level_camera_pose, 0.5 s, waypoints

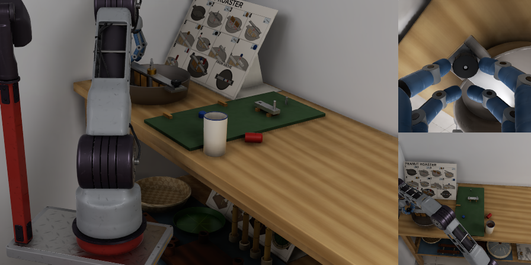R -218 570 1987, -1 100 -6, 99 0 -15, 32, tips 18 -23 146, 18 24 147, -18 10 143, -18 -12 143. Camera 656, 1 38 92, 100 -2 0
R446642747499600494599500485032t500500500i500500500m500500500r500500500

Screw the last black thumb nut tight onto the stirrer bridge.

R450642749506600498556499583037t500497500i500502500m500515503r500486503
